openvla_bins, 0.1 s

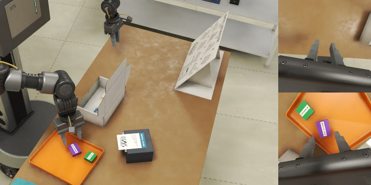R -275 190 1428, 0 77 64, -85 34 -41, 53. L -117 -259 1776, 8 75 66, -44 62 -65, 30. Base. Camera 2067, 7 -70 -71

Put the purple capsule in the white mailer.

127 136 136 128 128 128 124 128 128 128 128 128 128 70 128 128 128
